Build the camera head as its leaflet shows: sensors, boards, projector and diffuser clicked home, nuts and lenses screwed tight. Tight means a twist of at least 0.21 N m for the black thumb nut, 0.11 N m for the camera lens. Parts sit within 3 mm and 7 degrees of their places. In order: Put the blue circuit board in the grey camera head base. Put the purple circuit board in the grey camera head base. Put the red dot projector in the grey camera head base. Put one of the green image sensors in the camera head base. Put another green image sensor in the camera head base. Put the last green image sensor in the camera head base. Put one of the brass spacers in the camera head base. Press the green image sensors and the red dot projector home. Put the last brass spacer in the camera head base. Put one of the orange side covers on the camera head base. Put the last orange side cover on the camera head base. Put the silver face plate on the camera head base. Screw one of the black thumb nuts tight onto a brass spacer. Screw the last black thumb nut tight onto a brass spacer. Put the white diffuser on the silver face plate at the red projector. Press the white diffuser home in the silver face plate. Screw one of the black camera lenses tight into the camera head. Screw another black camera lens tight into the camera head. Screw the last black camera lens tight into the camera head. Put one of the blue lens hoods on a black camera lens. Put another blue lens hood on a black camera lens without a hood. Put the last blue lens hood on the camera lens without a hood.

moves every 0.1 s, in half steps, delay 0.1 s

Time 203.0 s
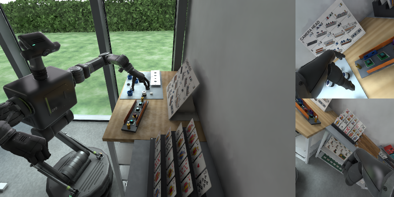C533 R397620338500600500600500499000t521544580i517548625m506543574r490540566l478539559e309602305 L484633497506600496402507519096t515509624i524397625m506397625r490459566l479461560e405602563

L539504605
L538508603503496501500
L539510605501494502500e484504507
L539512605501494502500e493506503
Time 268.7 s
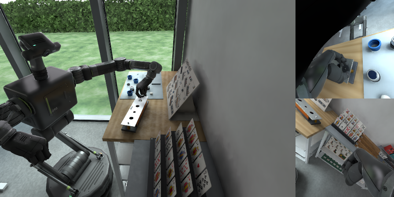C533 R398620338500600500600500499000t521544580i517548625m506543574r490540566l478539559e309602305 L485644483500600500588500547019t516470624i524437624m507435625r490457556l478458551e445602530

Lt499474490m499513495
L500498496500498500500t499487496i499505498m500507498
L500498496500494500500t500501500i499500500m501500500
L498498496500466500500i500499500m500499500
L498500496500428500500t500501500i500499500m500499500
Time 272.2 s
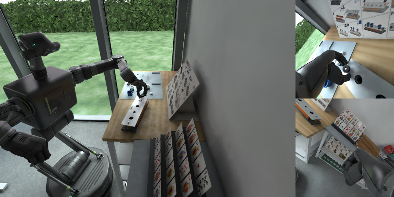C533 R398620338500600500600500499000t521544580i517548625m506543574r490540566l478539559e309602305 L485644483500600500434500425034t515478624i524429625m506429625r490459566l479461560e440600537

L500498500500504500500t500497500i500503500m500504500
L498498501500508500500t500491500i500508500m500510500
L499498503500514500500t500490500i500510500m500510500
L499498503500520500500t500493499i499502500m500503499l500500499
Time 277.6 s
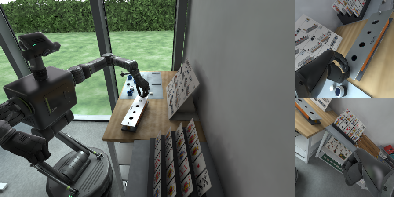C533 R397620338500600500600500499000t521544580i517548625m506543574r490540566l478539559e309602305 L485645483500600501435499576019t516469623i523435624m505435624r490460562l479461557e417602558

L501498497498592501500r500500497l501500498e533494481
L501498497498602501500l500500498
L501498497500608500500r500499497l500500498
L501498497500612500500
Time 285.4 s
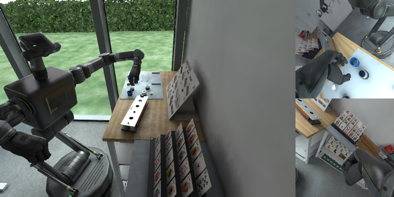C533 R398620338500600500600500499000t521544580i517548625m506543574r490540566l478539559e309603305 L467637520500600500524500597034t515477624i524428625m506429625r490460566l479461559e403603564

L469506562500460500500
L468506561500460500500
L468506561500460500500
L469508562500460500500
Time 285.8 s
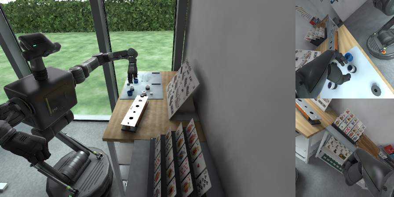C533 R397620338500600500600500499000t521544580i517548625m506543574r490540566l478539559e309603305 L461639533500600500497500600034t515477624i524428625m506429625r490460566l479461559e388604568

L469508562500460500500
L470508560500460500500e435512503
L471514557501462502500
L475520551500466500500
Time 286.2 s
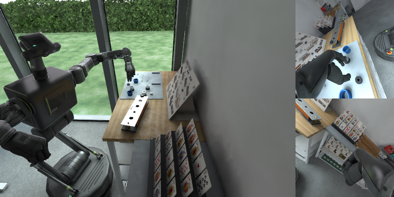C533 R397620338500600500600500499000t521544580i517548625m506543574r490540566l478539559e309602305 L454641545500600500469500595034t515477624i524428625m506429625r490460566l479461559e374606569

L483518534500476500500
L493506514
hold
hold
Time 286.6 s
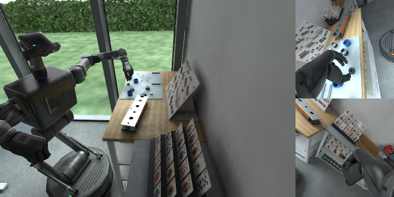C533 R397620338500600500600500499000t521544580i517548625m506543574r490540566l478539559e309603305 L451644552500600499456501590034t515477624i524428625m506429625r490460566l479461559e369606569

hold
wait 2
L503500497
L505500496
hold
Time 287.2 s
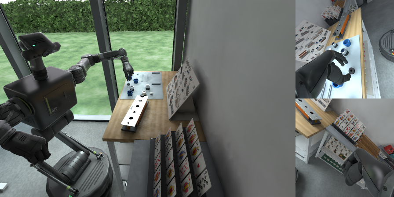C533 R397620338500600500600500499000t521544580i517548625m506543574r490540566l478539559e309603305 L452644551500600499457501590034t515477624i524428625m506429625r490460566l479461559e369606569

hold
hold
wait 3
L501520497t500503500i500497500m500497500
L503540497
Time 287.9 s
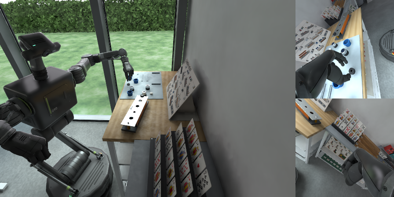C533 R397620338500600500600500499000t521544580i517548625m506543574r490540566l478539559e309602305 L452645551500600499457501590035t515478624i524428625m506428625r490460566l479461559e369606569

L503548497
L504542498
L502534499
L500526500
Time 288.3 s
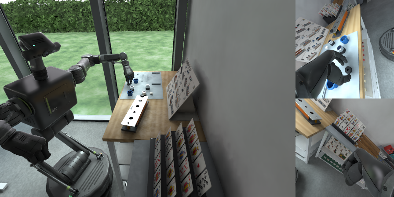C533 R397620338500600500600500499000t521544580i517548625m506543574r490540566l478539559e309603305 L452654551500600499457500590040t515480624i524426625m506426625r490460566l479461559e369607569

L499514498
hold
L501500497
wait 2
L502498499t500494500i500505500m500505500
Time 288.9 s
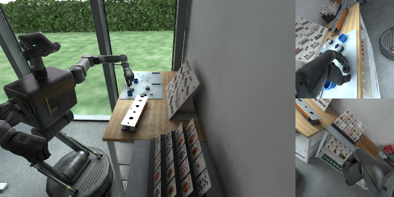C533 R397620338500600500600500499000t521544580i517548625m506543574r490540566l478539559e309603305 L452656551500600500457500590040t515480624i524425625m506426625r490460566l479461559e369607569

hold
Lt500495500i500505500m500505500
Lt500496500i500505500m500505500
Lt500496500i500505500m500505500
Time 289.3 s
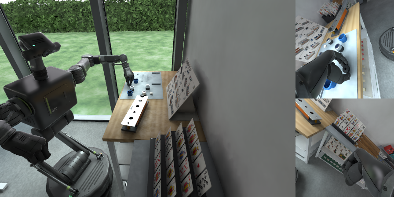C533 R397620338500600500600500499000t521544580i517548625m506543574r490540566l478539559e309603305 L452656551500600499457501590027t515474624i524432625m506432625r490460566l479461559e369607569

Lt500496500i500505500m500505500
Lt500501500i500505500m500501500
Li499505500
L502498499t501491498i499502499m500505498
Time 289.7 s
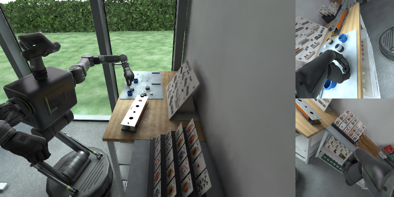C533 R397620338500600500600500499000t521544580i517548625m506543574r490540566l478539559e309603305 L452656551500600499457501590024t515475625i524437626m506435626r490460566l479461559e369607569

L502496499t502482495i499504498m500508497r500500497l500500497
L501484497t501485497i499503499m500506498l501500497
L501466497t501486496i499506498m499507497r500500497
L501448497t501485496i499507498m499508497r500500497l501499497
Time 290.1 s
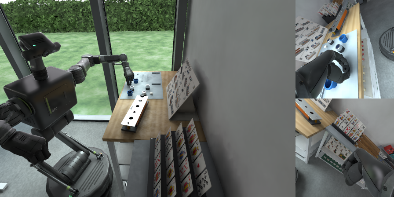C533 R397620338500600500600500499000t521544580i517548625m506543574r490540566l478539559e309603305 L452653551500600500456501590021t515471624i524436625m506435626r490460563l479461557e369607569

L502438499
L502446499r500500497l500500498
L501472497t501484496m500509497r500499497l500500498
L501492497t501484495i499507498l500500498
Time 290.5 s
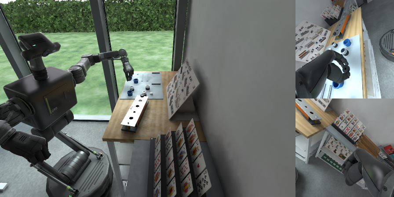C533 R397620338500600500600500499000t521544580i517548625m506543574r490540566l478539559e309602305 L452644551500600500456501590020t515471624i524436625m506436625r490460559l479460554e370605569

Lt501483495i498508498r500499498l500499498
Lr500499498
L501498493m500510496l500499499e500506500
L505490467501492502500t501482494i499509497r500499499l500499499e496506500
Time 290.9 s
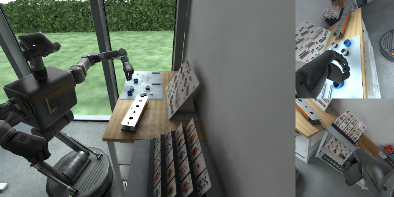C533 R397620338500600500600500499000t521544580i517548625m506543574r490540566l478539559e309602305 L452644551500600500457500590020t515471624i523436625m506435626r490459557l478459552e370606569

L510482434502482499500r499499499
L512480406502474499500t501481494r499499499
L513482393500472500500r500499499
L512486387500470500500t502480493i498509497m500511495
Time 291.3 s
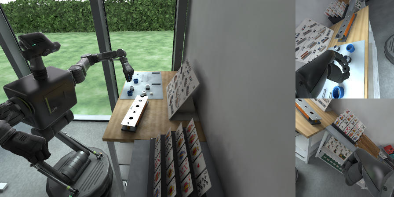C533 R397620338500600500600500499000t521544580i517548625m506543574r490540566l478539559e309602305 L454640535500600501443499582020t514471624i524437625m506435626r490458556l478459551e369605569

L514490386500470500500e521492502
L512490387499470498500
L513490389497470499500
L512492387498468501500
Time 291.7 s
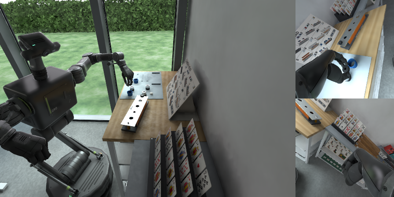C533 R397620338500600500600500499000t521544580i517548625m506543574r490540566l478539559e309602305 L456638512500600501428500569020t514471624i524437625m506436625r490457556l478459551e375602569

L514492386498468501500
L514492386499468498500
L515492388499470498500
L514492386500470500500
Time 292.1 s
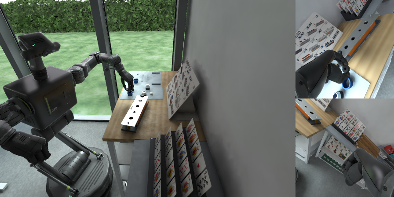C533 R397620338500600500600500499000t521544580i517548625m506543574r490540566l478539559e309602305 L458637489500600501415500552020t514471624i523437625m506436625r490457556l478459551e394601567

L514492386498468501500
L512494387500468500500e657504424
L512496387500468500500
L512496387500468500500
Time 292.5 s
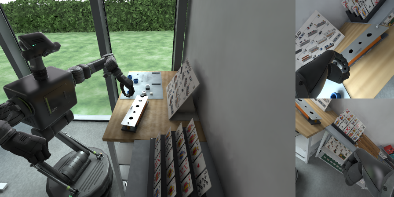C533 R398620338500600500600500499000t521544580i517548625m506543574r490540566l478539559e309602305 L461636467500600501406500533020t514471624i523437625m506436625r490457556l478459551e425602552

L512496387500468500500
L513498389500470500500
L512498387500470500500e592486355
L509498386500470500500e571462356
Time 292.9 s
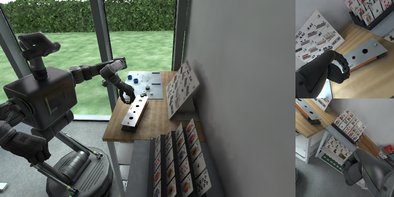C533 R398620338500600500600500499000t521544580i517548625m506543574r490540566l478539559e309602305 L463636444499600501401499512020t514471624i523437625m506436625r490457556l478459551e448601525

L509496386499470498500e550436359
L509498390499470498500e530424363
L511502394499470498500e515428364
L510508410500474500500e505452386
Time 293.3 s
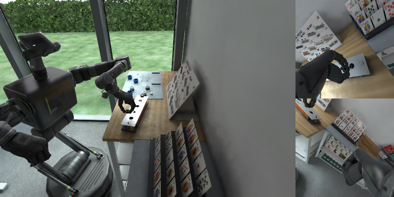C533 R398620338500600500600500499000t521544580i517548625m506543574r490540566l478539559e309602305 L465636421500600501400500490020t514471624i523437625m506436625r490457556l478459551e455587497

L507516433500482500500t503480494i499509497e497464411
L504514465499490498500e496478453
L499504489
hold
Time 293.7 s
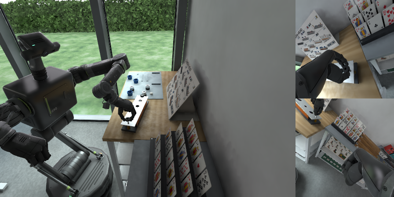C533 R398620338500600501600500499000t521544580i517548625m506543574r490540566l478539559e309602305 L466639412500600502402500481020t515471624i524437625m506436625r490457556l478459551e454583485

L499496503498500501500
L499498503
hold
hold
hold
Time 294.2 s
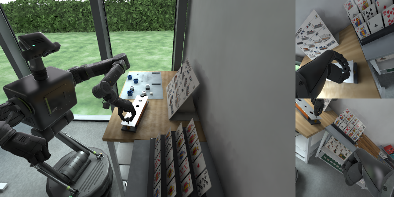C533 R398620338500600501600500499000t521544580i517548625m506543574r490540566l478539559e309602305 L466639412500600501402500481020t515471624i524437625m506436625r490457556l478459551e454583485

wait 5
L498496505
hold
L498498505
hold
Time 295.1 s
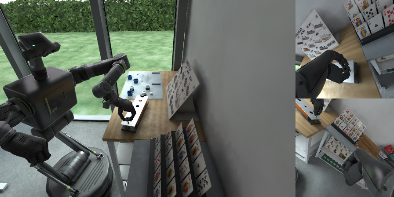C533 R398620338500600501600500499000t521544580i517548625m506543574r490540566l478539559e309602305 L466639412500600501402500481020t515471624i524437625m506436625r490457556l478459551e454583485

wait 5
L499500503
L501504502
L500506500498500501500
L500506500
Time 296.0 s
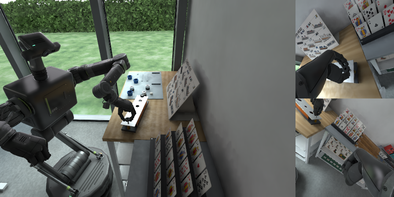C533 R398620338500600501600500499000t521544580i517548625m506543574r490540566l478539559e309602305 L466640412500600501402500481020t515471624i524437625m506436625r490457556l478459551e455583485

L499506503
L499506503500500500500
L499506503
L499506503
